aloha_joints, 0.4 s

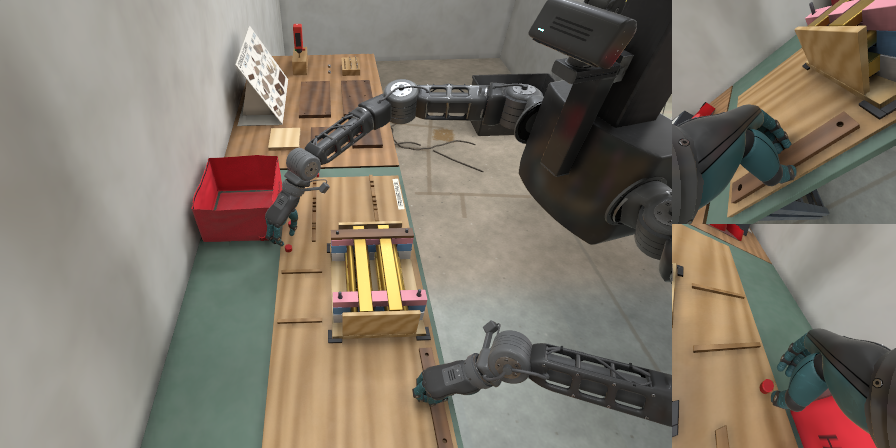R joints 88 34 -102 58 101 -41 -8, 735 -223 842, 0 -1 -100, 86 50 0, 31, tips 15 24 124, 24 70 125, 6 69 125, -10 40 66. L joints 64 76 -82 117 54 -46 39, 511 304 805, 0 -1 -100, -97 25 0, 25, tips 15 -26 124, 24 -66 125, 6 -66 125, -10 -41 58. Torso joints 253. Base. Camera 811 600 1698, -19 -68 -70, -96 28 -1
[1.122, 1.319, -1.436, 2.043, 0.935, -0.804, 0.687, 0.26, 0.015, -0.026, 0.124, 0.024, -0.066, 0.125, 0.006, -0.066, 0.125, -0.010, -0.041, 0.058, 1.537, 0.585, -1.787, 1.020, 1.757, -0.717, -0.147, 0.32, 0.015, 0.024, 0.124, 0.024, 0.070, 0.125, 0.006, 0.069, 0.125, -0.010, 0.040, 0.066, 0.253, 0.000, 0.000, 0.000]

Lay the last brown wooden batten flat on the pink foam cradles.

[1.161, 1.338, -1.403, 2.062, 1.023, -0.843, 0.613, 0.11, 0.017, -0.043, 0.120, 0.023, -0.057, 0.122, 0.006, -0.059, 0.123, -0.010, -0.042, 0.056, 1.537, 0.584, -1.787, 1.019, 1.758, -0.717, -0.147, 0.32, 0.015, 0.024, 0.124, 0.024, 0.070, 0.125, 0.006, 0.070, 0.125, -0.010, 0.040, 0.066, 0.253, 0.000, 0.000, 0.000]
